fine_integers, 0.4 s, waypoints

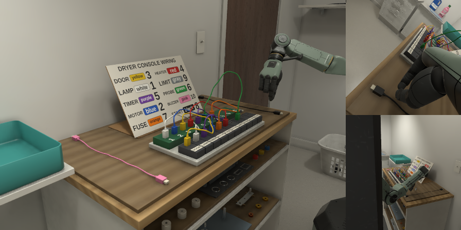R 399 -484 939, 3 1 -100, 99 12 3, 0, tips 20 46 148, 22 64 149, 8 53 89, -13 49 80. Base. Camera 1612 1 1267, -71 -63 -32, -66 75 0
39901,-48412,93864,20763,23396,432,0,1990,4632,14784,2219,6446,14938,751,5267,8921,-1343,4866,7950,0,0,0

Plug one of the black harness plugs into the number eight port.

39886,-48478,90980,21597,23727,1088,0,1990,4455,14908,2209,6765,15070,759,5269,8992,-1344,4864,7976,-11,0,-5
